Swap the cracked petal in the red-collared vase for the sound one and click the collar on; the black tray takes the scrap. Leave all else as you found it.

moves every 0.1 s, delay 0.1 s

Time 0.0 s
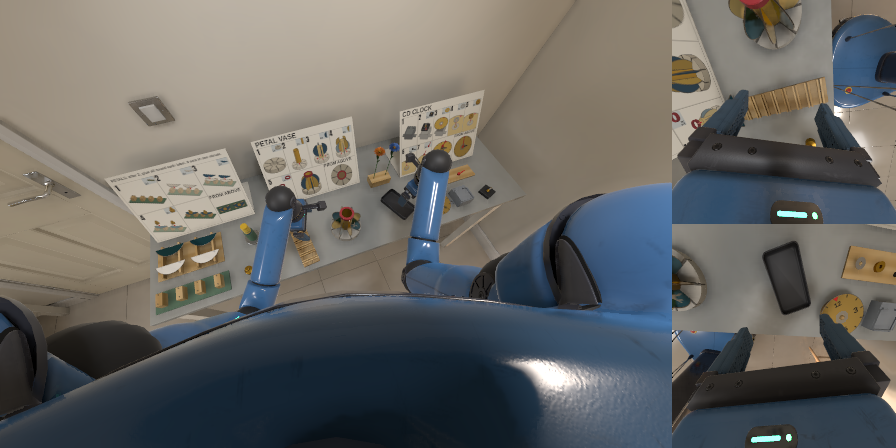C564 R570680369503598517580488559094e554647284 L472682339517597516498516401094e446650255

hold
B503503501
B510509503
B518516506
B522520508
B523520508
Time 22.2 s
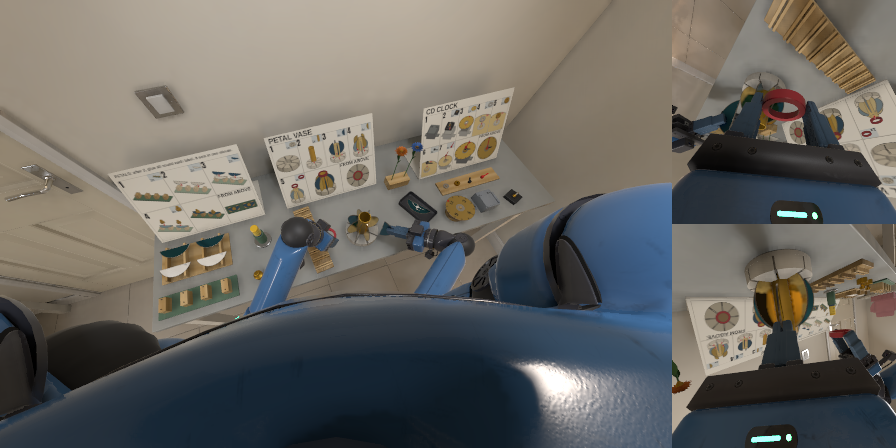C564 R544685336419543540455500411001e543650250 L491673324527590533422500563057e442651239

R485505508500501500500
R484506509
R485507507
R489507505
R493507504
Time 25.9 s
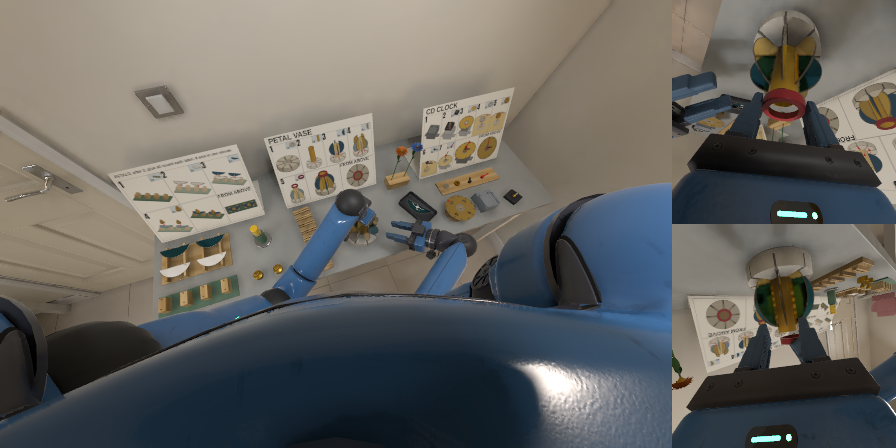C564 R546683335419542541455500411040e542650250 L524676346526591533422500563057e463645266

L500501500
hold
hold
hold
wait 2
L500501500
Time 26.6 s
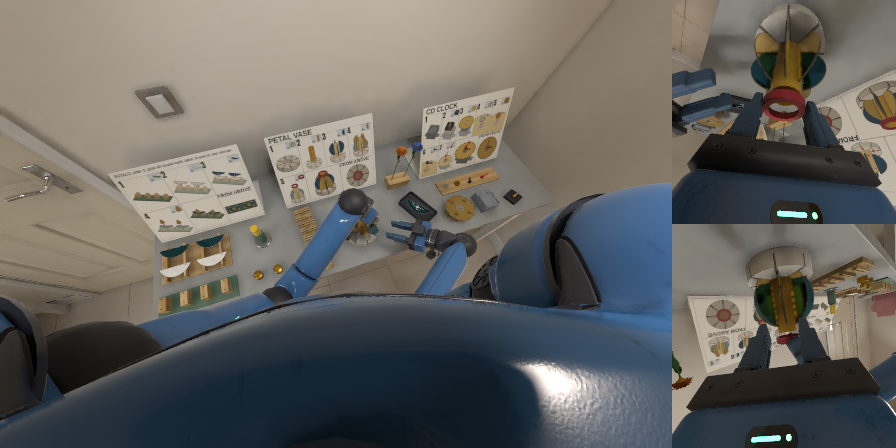C564 R546683335419542541455500411040e543650250 L525677347526591533422500563057e463645266

L499502500
L499504500499500500500
L500506499
L500507500
L500508500
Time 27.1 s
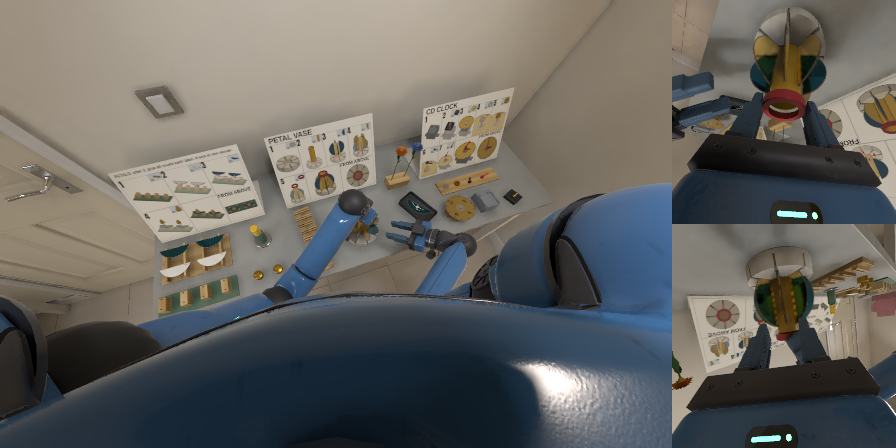C564 R546683335419542541455500411040e543650250 L524680347526591532422500563057e462645266

L500508500
L500508499
L500506500
L500508500
L500510500
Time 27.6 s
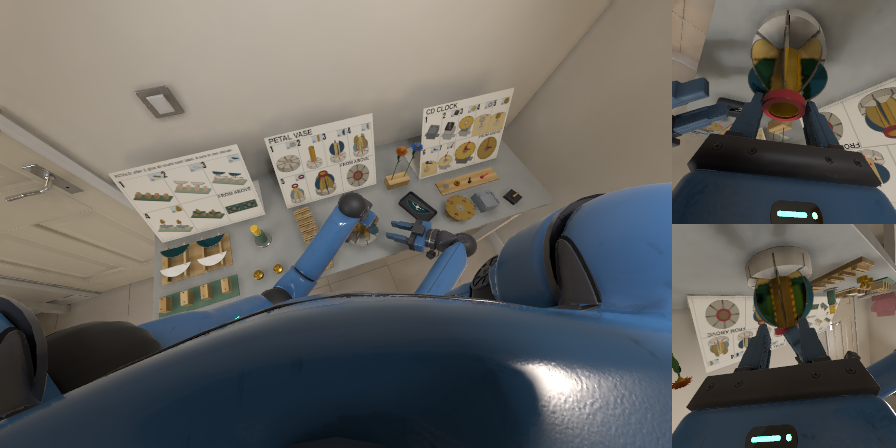C564 R546683336419542541455501411040e543650251 L525682347527590533422500563057e462646266

hold
L500510500
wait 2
L500507500
L500504500
L500501500
L500498500
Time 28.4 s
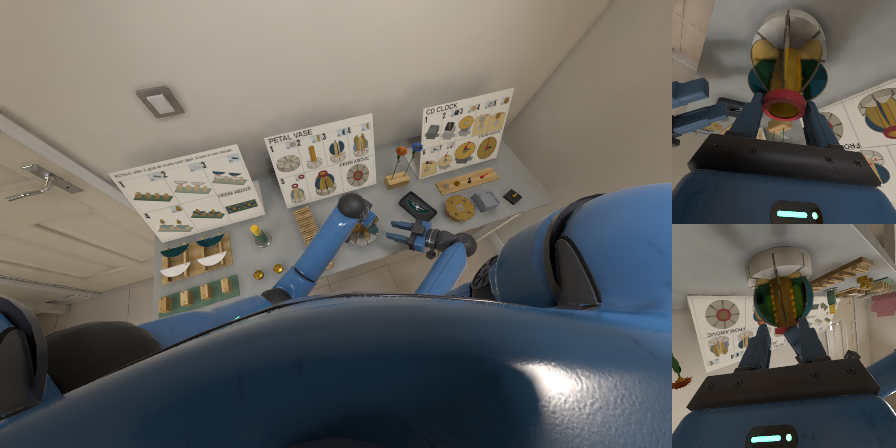C564 R546683336419542541455500411040e543650250 L524682347527590533422500563057e462646265

hold
hold
L500498500500501500517
hold
hold
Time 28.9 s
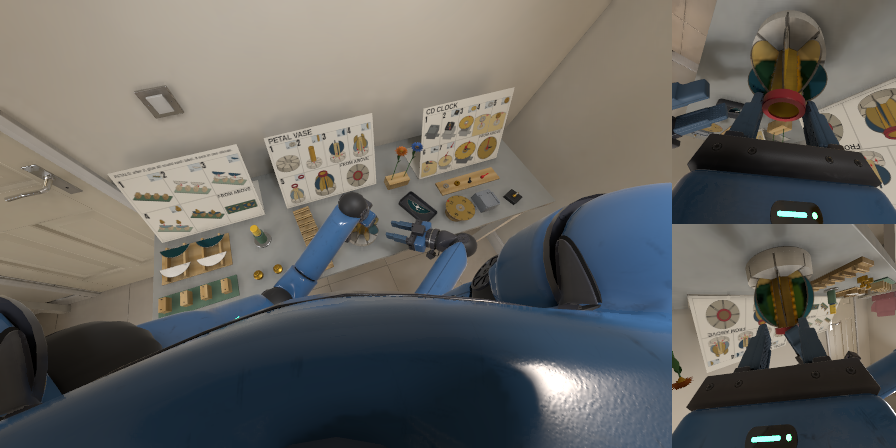C564 R546683335419542541455500411040e543650250 L524682347526591532423500563057e462645265

hold
hold
hold
R500500500500500500520 L500500500
R502499499 L500497500
R505497498500500500540 L500493499500500500509
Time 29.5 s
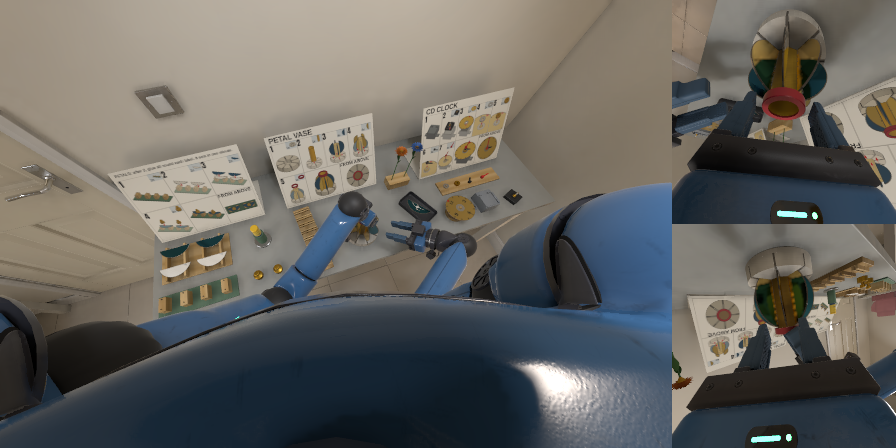C564 R546683335419542541455500411040e543650250 L524681347526591532423500563074e462645265

R509495496500500500540 L498485497
R512494494500500500540 L496476495500500501517
R514492492500500500538 L494468493
R515492492 L492461490500500500503
R513493493 L491459489
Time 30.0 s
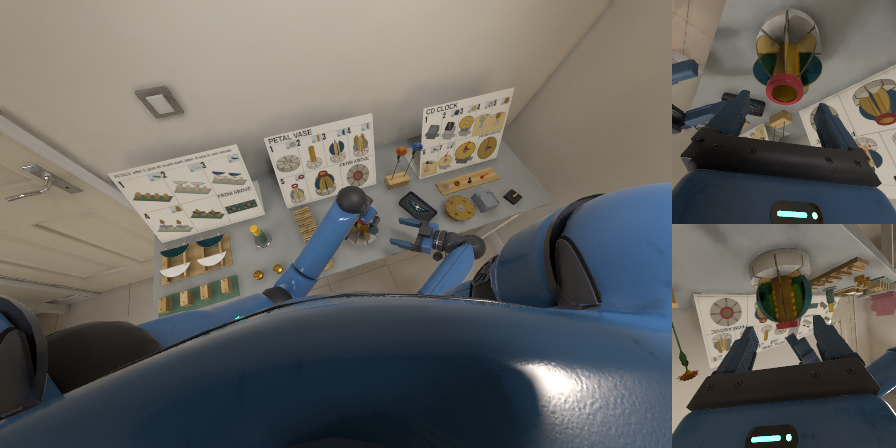C564 R552680332419542541455500411092e543650252 L522669344526591532423499563094e463645266

R509494495 L491461490
R505497497 L493468492
R502499499 L495477494
L498488497
L499496499
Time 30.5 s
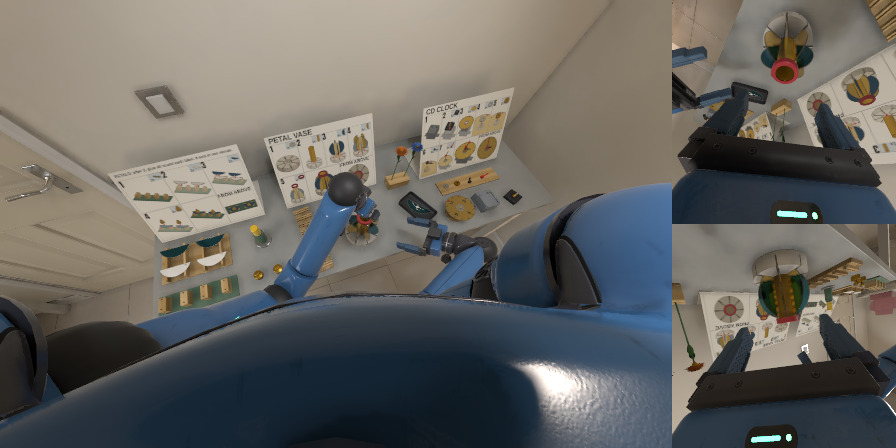C564 R556678330419542541455500411094e544651253 L519651340526591533423500563094e464644268

hold
L500500500
hold
hold
hold
